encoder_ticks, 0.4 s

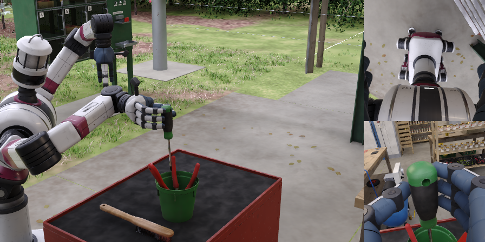R joints 154 65 71 116 24 103 -9, 625 -498 316, 62 -78 -1, -78 -62 -3, 27, tips 0 -24 144, 23 16 146, 0 21 146, -23 22 146. L joints 161 16 88 82 138 108 -18, 457 35 276, 0 0 -100, 0 -100 0, 126, tips 0 76 145, 23 -74 147, 0 -74 147, -23 -74 147. Torso joints 111. Camera 471 -1799 777, 14 93 -34, 99 -16 -1
3796,2782,2857,3369,2321,3214,1940,27,0,-24,144,23,16,146,0,21,146,-23,22,146,3875,2235,3046,2977,3622,3272,1844,126,0,76,145,23,-74,147,0,-74,147,-23,-74,147,111

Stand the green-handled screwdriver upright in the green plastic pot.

3748,2835,2817,3450,2248,3233,2041,12,0,3,132,23,1,141,0,5,141,-23,7,141,3875,2235,3046,2977,3622,3272,1844,126,0,76,145,23,-74,147,0,-74,147,-23,-74,147,111
